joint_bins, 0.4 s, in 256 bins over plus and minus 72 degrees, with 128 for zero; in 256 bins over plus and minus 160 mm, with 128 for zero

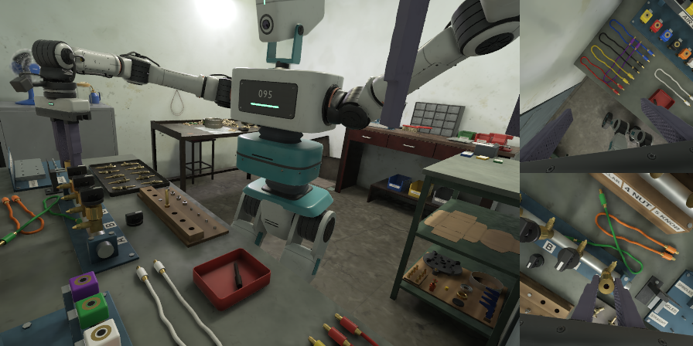R joints 104 43 -101 73 -80 92 -165, 555 -306 961, 0 0 -100, 25 -97 0, 27. L joints 145 49 -131 60 117 -110 40, 464 464 1175, 0 0 -100, 59 -81 0, 128. Torso joints 327. Base. Camera 811 461 1195, -78 -54 -32, -59 81 8

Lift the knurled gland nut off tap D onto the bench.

135 129 131 139 131 135 150 0 128 128 128 128 128 128 128 255 128 128 128 128
